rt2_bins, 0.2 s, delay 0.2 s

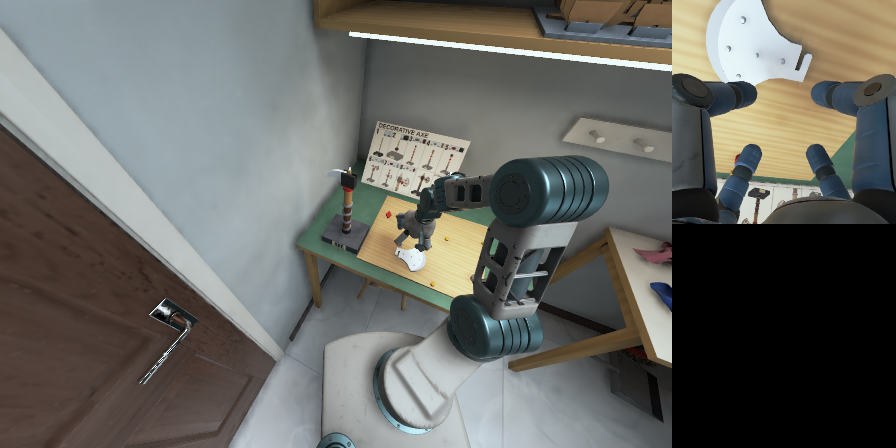R 523 -113 98, 25 -1 -97, 80 56 20, 74, tips 0 -46 157, 46 0 158, 0 47 157, -47 0 157. Base. Camera 17 163 772, 64 0 -77, 0 -100 0

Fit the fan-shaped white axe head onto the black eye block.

0 118 120 122 129 142 113 138 128 128 128 128 128 128 128 128 128 128 128 128 128 128 128
